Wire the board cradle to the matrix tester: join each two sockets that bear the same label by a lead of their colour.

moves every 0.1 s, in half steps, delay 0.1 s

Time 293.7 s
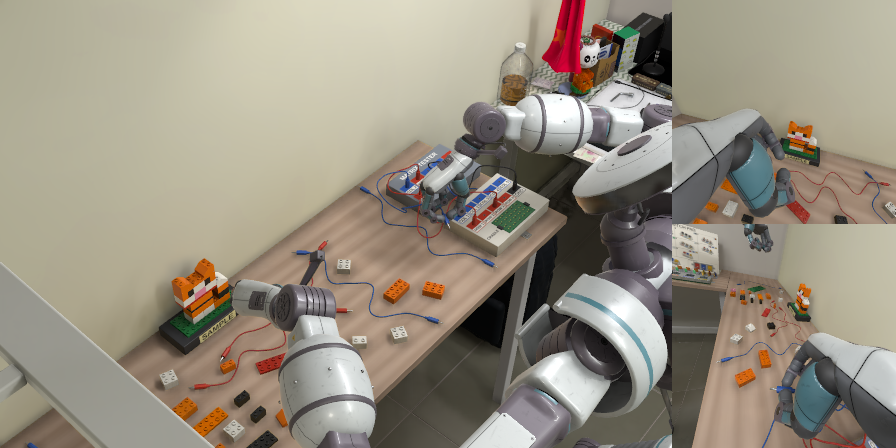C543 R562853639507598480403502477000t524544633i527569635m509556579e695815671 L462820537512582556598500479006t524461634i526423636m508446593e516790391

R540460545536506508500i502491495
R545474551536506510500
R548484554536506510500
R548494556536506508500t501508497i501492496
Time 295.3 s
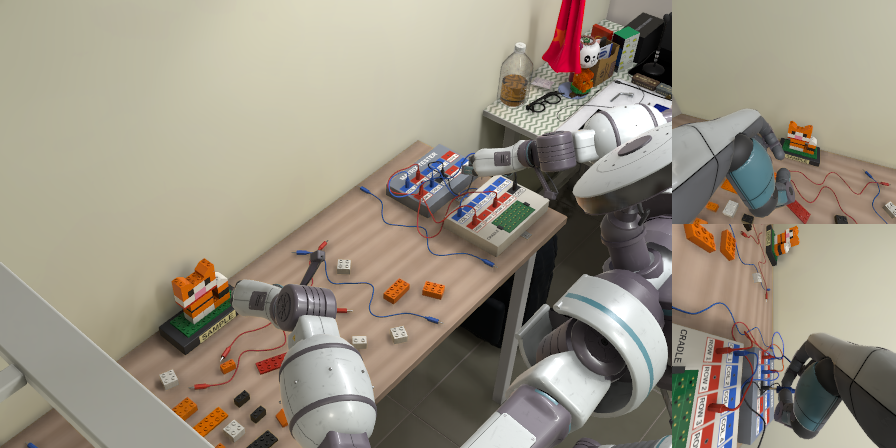C543 R584853677490566574401491494000t525544633i528569636m509556579e726807661 L462820537512582556598500479006t524461634i526423636m508446593e516790391

R480560483514502504500i501492495
R492558491i501493496
R497552497t501505498i501495498
R500536500t501504498i501496498
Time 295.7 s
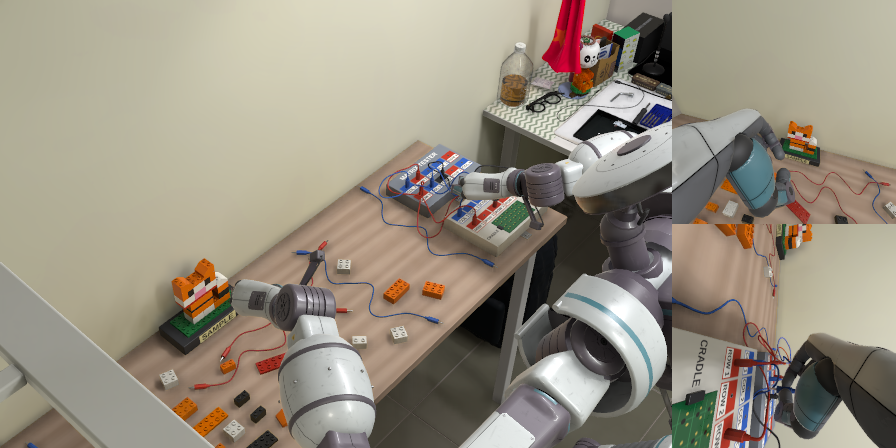C543 R581865674490559580401490495000t525544633i527569636m509556579e721816661 L462820537512582556598500479006t524461634i526423636m508446593e516790391

R500526500t500505498i501495498
R499514499
R499508499
hold
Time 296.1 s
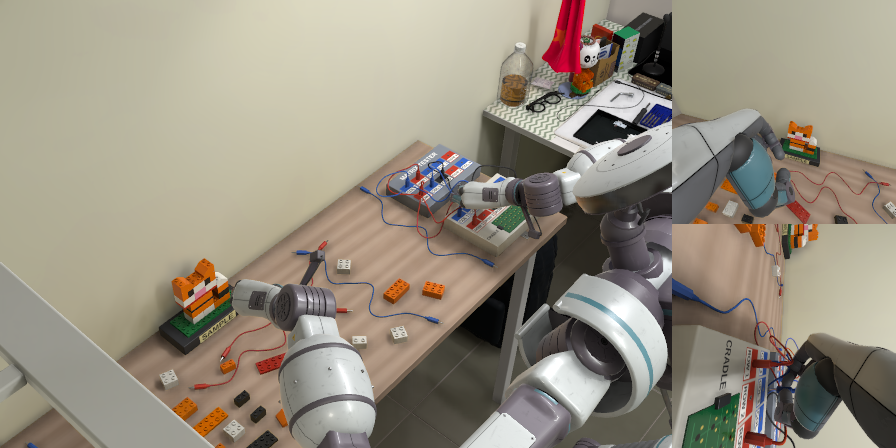C543 R581870674490559580401490495000t524544633i527569636m509556579e721817661 L462820537512582556598500479006t524461634i526423636m508446593e516790391

R500502500500502500500
hold
R500500500500500500500
hold
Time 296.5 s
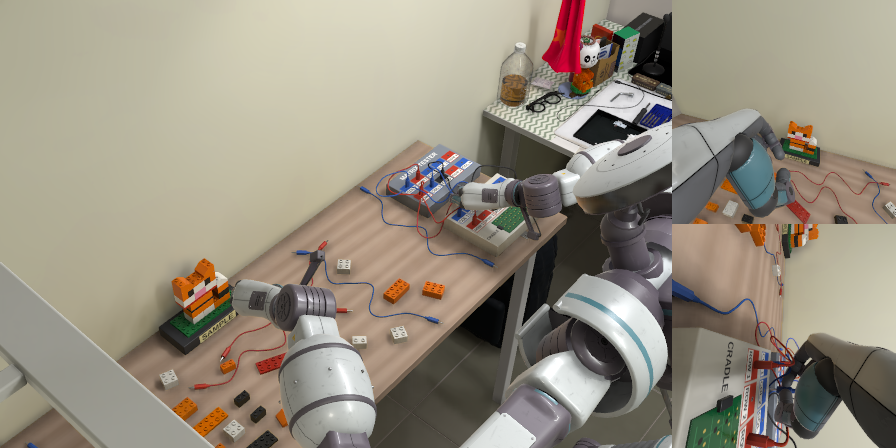C543 R581870674490559580401490496000t524544633i527569636m509556579e721818661 L462820537512582556598500479006t524461634i526423636m508446593e516790391

hold
hold
R501504501501500501500
R501508504
R503512506501500501500
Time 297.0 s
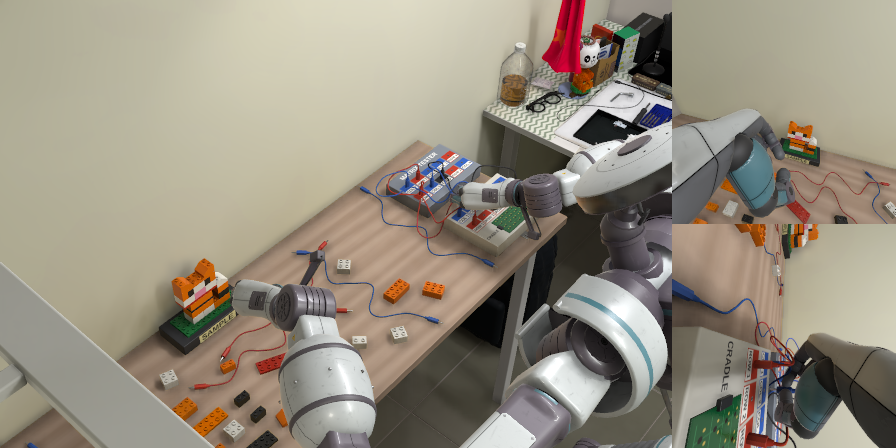C543 R581870674490559580401489495000t524544633i527569636m509556579e721818661 L462820537512582556598500479006t524461634i526423636m508446593e516790391

R503514503500500503500
R501512501
R500508500
R500506500
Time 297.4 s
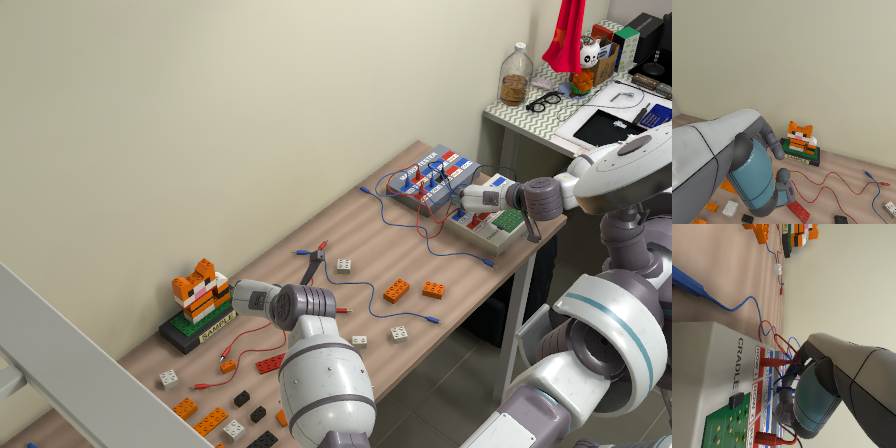C543 R581873675489559580401488495000t524544633i527569636m509556579e722818661 L462820537512582556598500479006t524461634i526423636m508446593e516790391

hold
hold
hold
Rt501507497i501493496
Rt501508497
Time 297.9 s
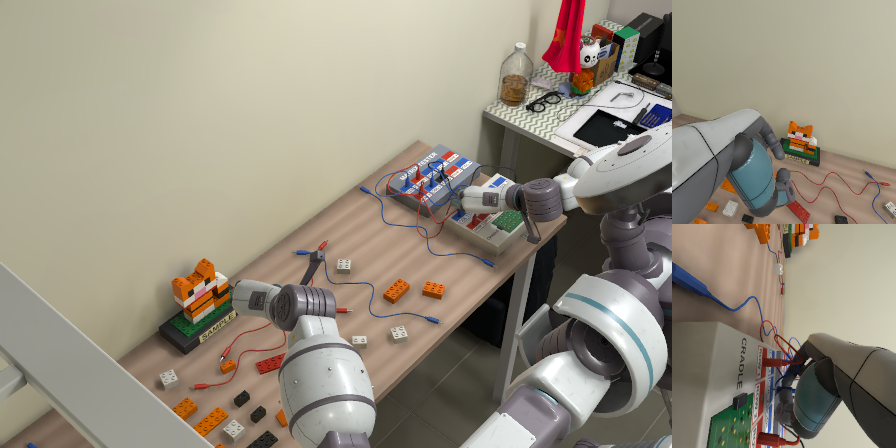C543 R581873675489559580401488495000t524544633i527569636m509556579e722818661 L462820537512582556598500479006t524461634i526423636m508446593e516790391

R500502500
R500504500i502492496
R500508500
R501510501t501509496
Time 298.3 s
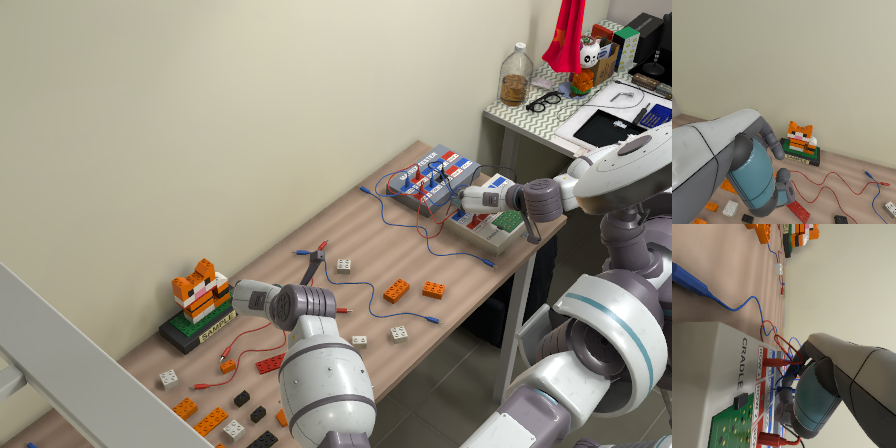C543 R581874675489559580401488495000t524544634i528569636m509556579e722819660 L462820537512582556598500479006t524461634i526423636m508446593e516790391

R501510501t501510495i501490494
R501508501t502512494i502488493
Rt502513494i502487493
Rt502514493i503486492
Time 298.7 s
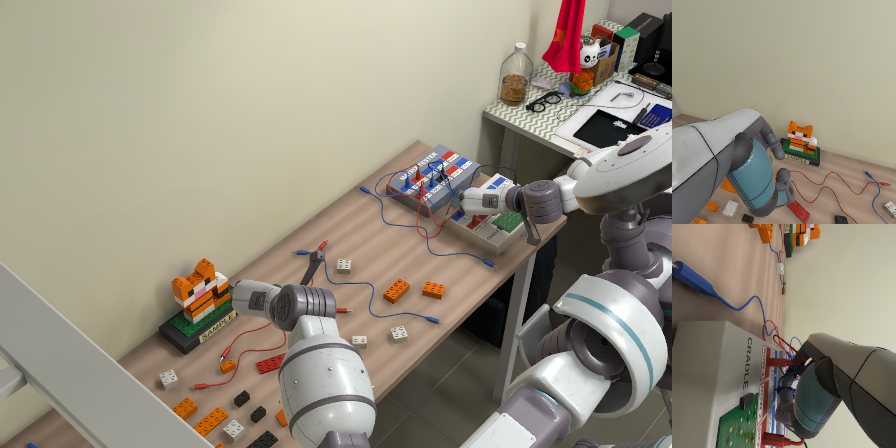C543 R581875675489559580401488495000t524545633i528569636m509556579e722819660 L462820537512582556598500479006t524461634i526423636m508446593e516790391

R500506500t502516492i503484491
Ri502484490
R501506499
Ri501483490
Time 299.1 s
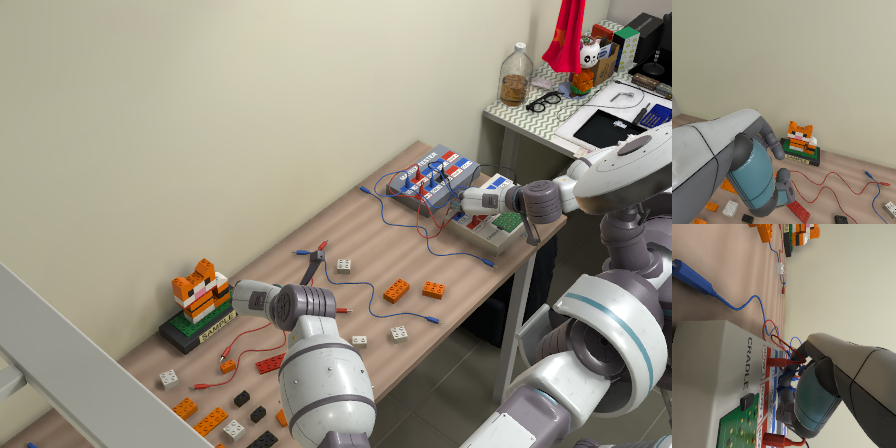C543 R581875675489559580401487496000t523546633i530570637m509556579e721819660 L462821537512582556598500479006t524461634i526423636m508446593e516790391

hold
hold
hold
hold
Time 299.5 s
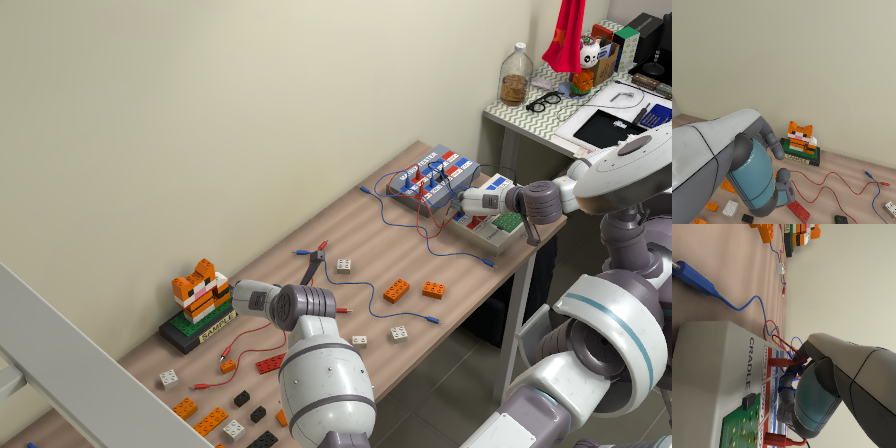C543 R581875675489559580401488495000t522546633i528570637m509556579e722819660 L462820537512582556598500479006t524461634i526423636m508446593e516790391

R500506500
R501510501
R503514500
R503518500
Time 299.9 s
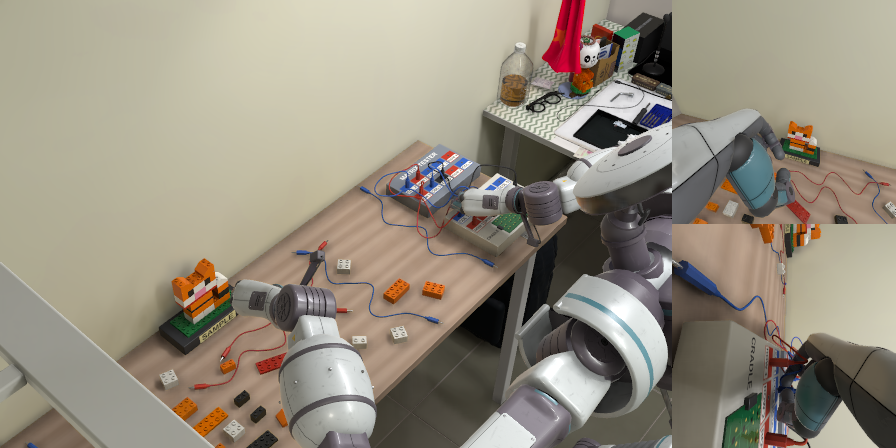C543 R581876675489559580401487495000t522546633i527570637m509556579e722820660 L462820537512582556598500479006t524461634i526423636m508446593e516790391

R503520500
R503520500
R503520500
hold
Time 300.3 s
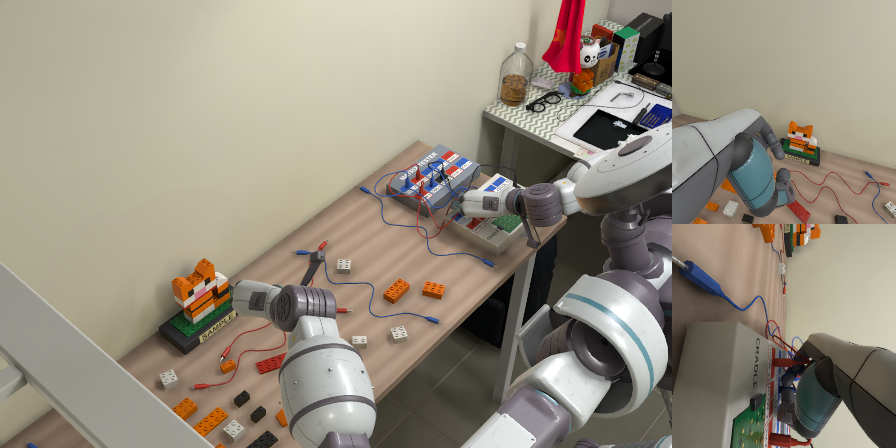C543 R581877675489559580401487496000t521546633i527570637m509556579e722820660 L462820537512582556598500479006t524461634i526423636m508446593e516790391

hold
R503508500
R503498500e500490503
R503496500t504510495i502488492m500500503
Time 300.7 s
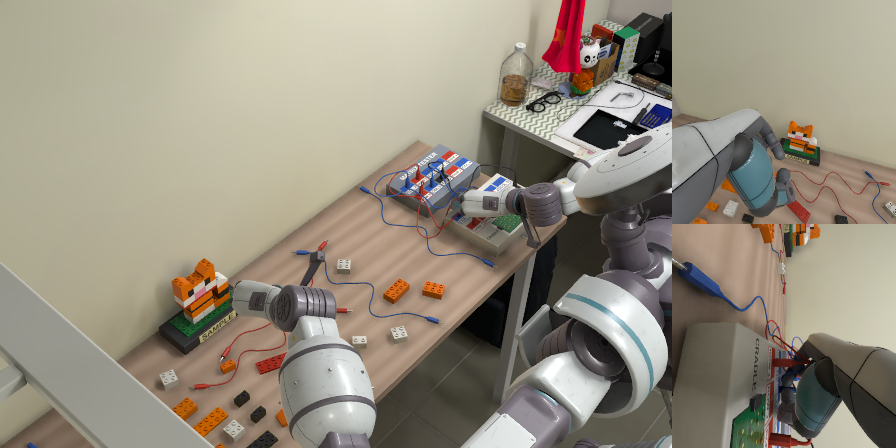C543 R581876675489559580401487496000t522546633i527570637m509556579e722819660 L462821537512582556598500479006t524461634i526423636m508446593e516790391

R503496500t503501498i501499496m500500507
Rt502494500i499507498m500499513
Rt501493501i499507499m499499510
Rt500493501i499507500m499500507
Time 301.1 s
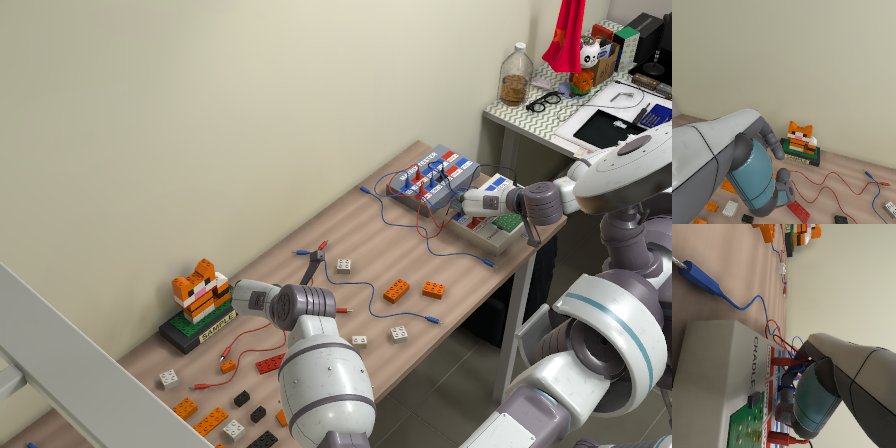C543 R582876675489559580401488496003t524542633i527575635m509554591e722819660 L462820537512582556598500479006t524461634i526423636m508446593e516790391

Rt500497500i499503500
Ri500501500m500500501
Ri500499500
Rt500501500
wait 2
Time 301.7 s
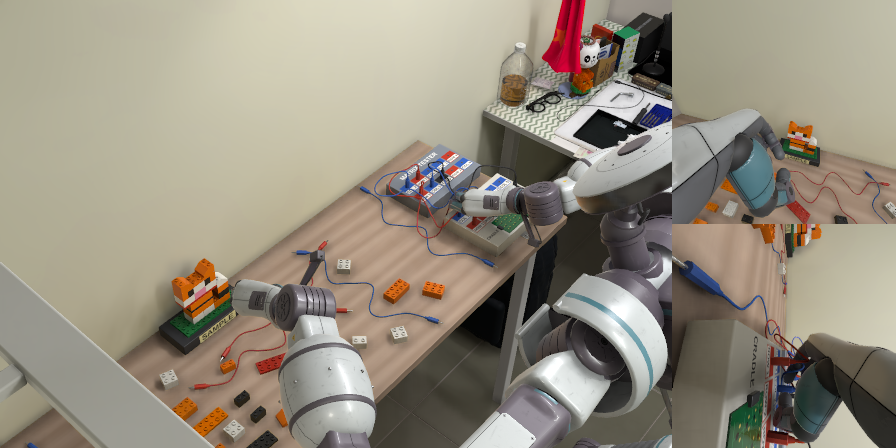C543 R582876675489559580401488495006t524539633i526578635m508554593e722819660 L462820537512582556598500479006t524461634i526423636m508446593e516790391

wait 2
R500496500 L508506509499504501500t500501500i500499500
R500490497 L519510518497506503500
R500484494 L535518536497512505500
R500478492 L548524548495518507500
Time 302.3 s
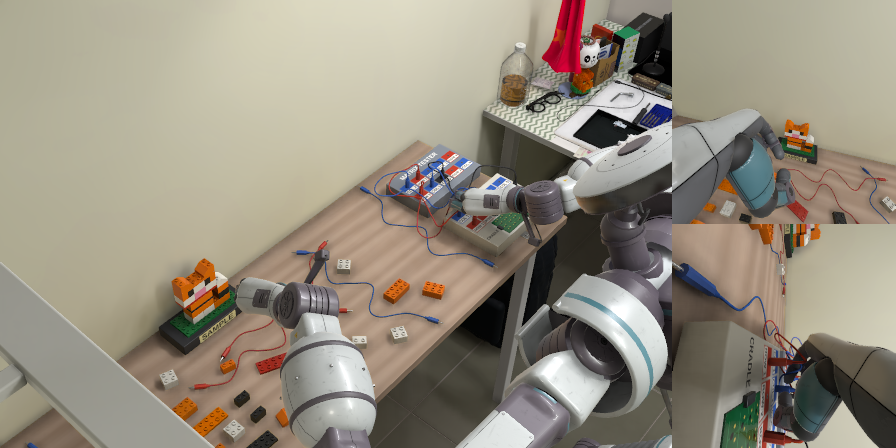C543 R582874674489559580401488495006t524539633i526578635m508554593e722818660 L466823541513583554597501475007t524462634i526422636m508446593e514789393

R502472485 L559530560494522508500
R504468478 L564530566494524508500
R504462469e501494501 L570530572493526507500e455470551
R506454465e498488504 L574528573491526508500
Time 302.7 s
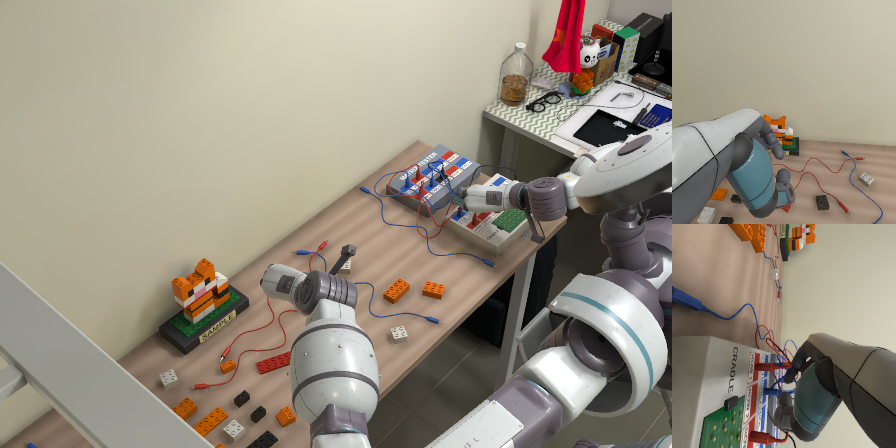C543 R582867670489559580401488495006t524539633i526578635m508554593e722816661 L479829555517586548591505458008t524462634i526422636m508446593e506784402

R504446469494500500500 L574526573492526510500
R505444479487502501500 L577530574492528510500
R505442493479504503500 L577530576492528510500e449466586
R505442503471504504500 L577528576492526510500e450462594
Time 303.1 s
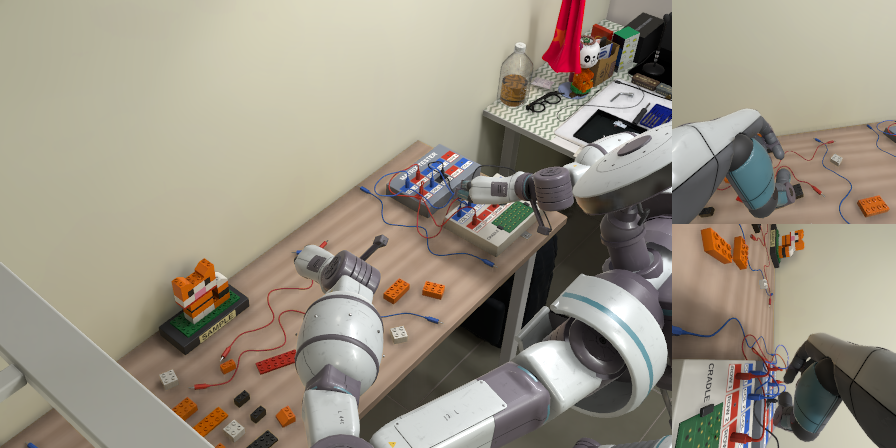C543 R583856665490565575401487498006t524539633i526578635m508554593e723811662 L495835570519590538580508441008t524462634i526422636m508446593e495777418

R506442513464506505500 L574526573494526508500e455468594
R509446519463508506500 L571526570494526508500e459474596
R507452520464508508500 L571526570494526508500e462476601
R507458520466508507500 L575528572493526507500e466482614
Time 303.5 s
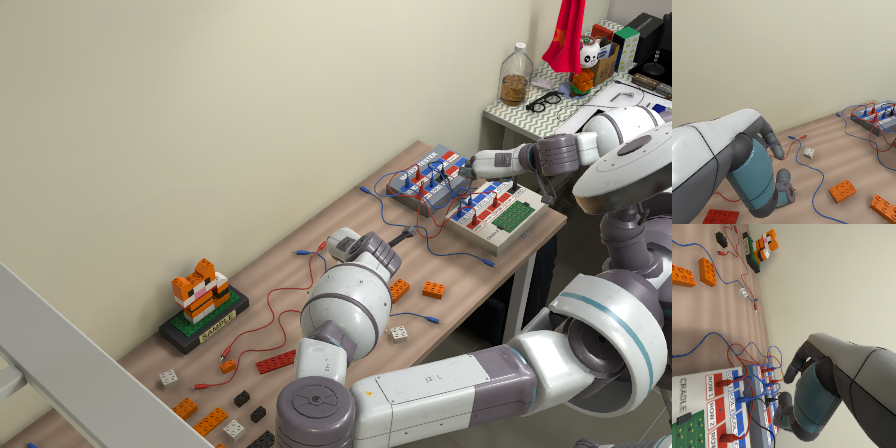C543 R585845667490581557402483507006t524539633i526578635m508554593e728802661 L511841585520593530567510426008t524462634i526422636m508446593e486771439

R510460523466508507500 L577530574491526508500e468482617
R511462525464510508500 L575532575492526510500e476484626
R513462526464512511500 L575532575494526508500e483482625
R513468526463512509500 L577534574494526508500e489486625
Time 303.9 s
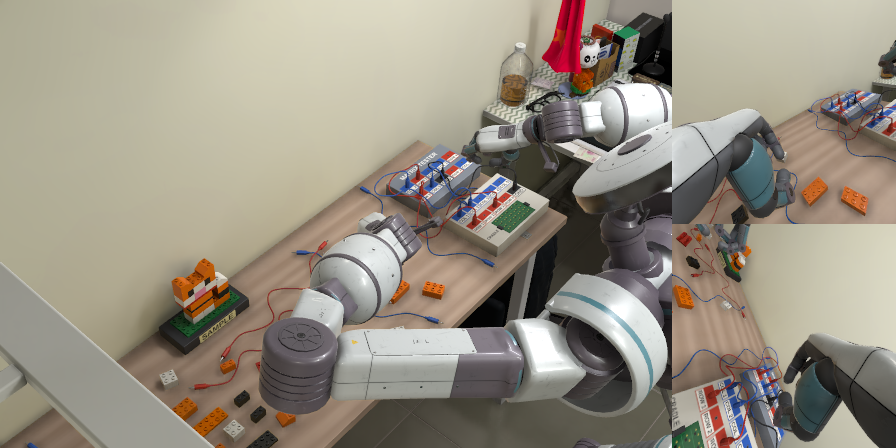C543 R587837671488593535404480519006t524539633i526578635m508554593e733795658 L527848600519596520551508414008t524462634i526422636m508446593e480767466

R514470528467512508500 L571530570494526508500e496494622
R513476526467512508500 L570532569494526508500e503492621
R513480526467512508500 L569540567494526508500e510496622
R513478526467514508500 L573542569492526510500
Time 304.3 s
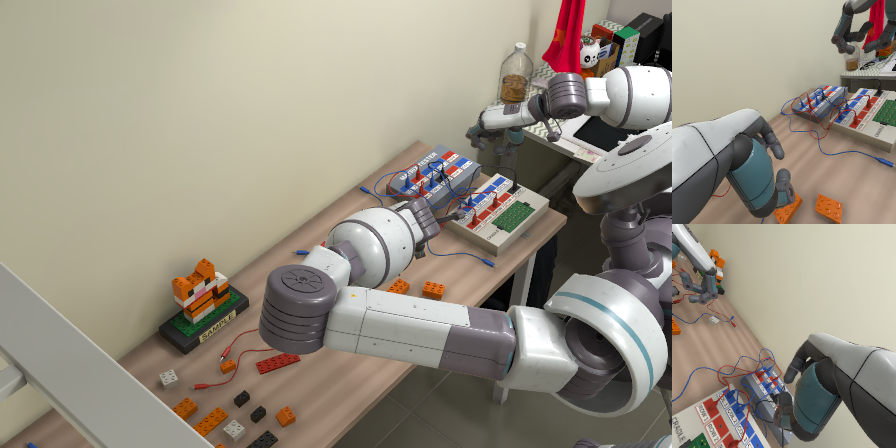C543 R590832675484598513407481532006t524539633i526578635m508554593e737791656 L542856614515598512533506406008t524462634i526422636m508446593e481765492

R513478526467514511500 L573544569492526510500
R513482526467514511500 L571550568494526508500e528512620
R514484525468514510500 L563558561494526508500e529512611
R513484523470514508500 L555560553494524508500e530518597
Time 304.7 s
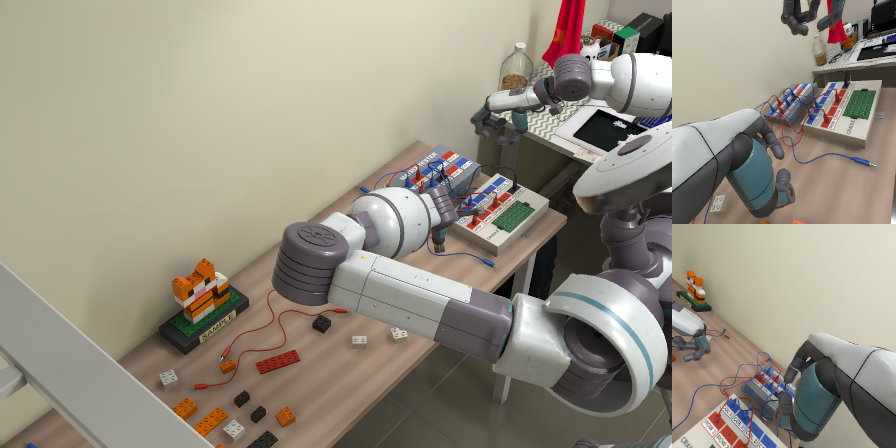C543 R592827680478597492413484546006t524539633i526578635m508554593e740789654 L556866628510599504514502401008t524462634i526422636m508446593e487766518

R513486523468514507500 L542562538497518505500e524528575
R511482525467514508500e509492492 L526554525498510504500
R512482522467516508500 L512550513500506503500
R512478522468516510500 L504538507
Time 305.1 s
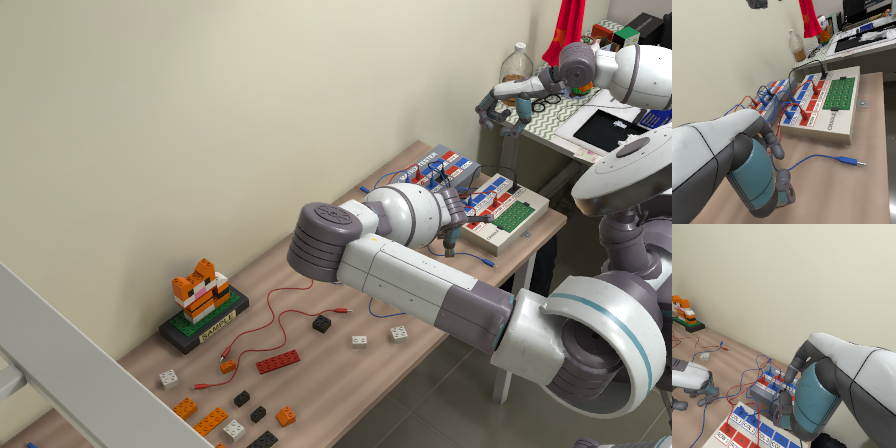C543 R595823685470591472419491558006t524539633i526578635m508554593e742787652 L562877635507600500504500400008t524462634i526422636m508446593e491770531

R511492515470514508500 L502540496
R508488515477512507500 L497520500
R507492510483508505500
R505494506489506502500 L500504500
